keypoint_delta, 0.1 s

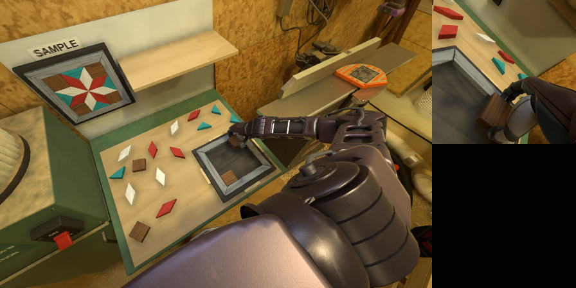R 86 656 432, -1 100 0, -59 0 80, 48, tips 12 7 105, 20 68 105, 5 69 105, -9 35 47, -18 35 43. Base. Head -32 58. Camera 727, 0 85 53, 100 0 0

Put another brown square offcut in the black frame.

R508511511487501509512501490t502518498i500491499m500492498r500500500l500500500 B500500500
